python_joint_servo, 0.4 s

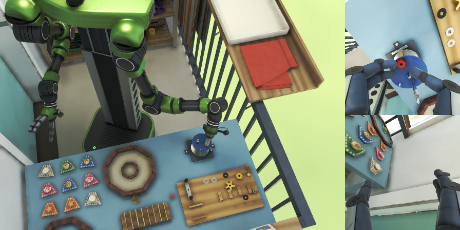R joints -10 -45 138 7 -49 12, 391 -169 153, 99 7 -15, 16 -26 95, 126, tips 0 -75 146, 12 74 147, -12 74 147. L joints 89 9 111 45 -112 108, 166 638 123, 2 4 -100, 100 -7 2, 23, tips 0 21 130, 12 -19 131, -12 -19 131. Torso joints 683. Base. Camera 851 584 1674, -44 -9 -89, -27 96 3
right.servo_j([-0.179, -0.791, 2.403, 0.127, -0.860, 0.207])
right.gripper.move(0.126)
right.move_thumb(0.000, -0.075, 0.146)
right.move_index(0.012, 0.074, 0.147)
right.move_middle(-0.012, 0.074, 0.147)
left.servo_j([1.545, 0.162, 1.944, 0.791, -1.959, 1.877])
left.gripper.move(0.023)
left.move_thumb(0.000, 0.021, 0.130)
left.move_index(0.012, -0.019, 0.131)
left.move_middle(-0.012, -0.019, 0.131)
torso.move(0.683)
base.move(0.000, 0.000, 0.000)

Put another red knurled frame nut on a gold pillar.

left.servo_j([1.498, 0.037, 2.179, 0.988, -1.962, 1.635])
left.move_index(0.012, -0.020, 0.131)
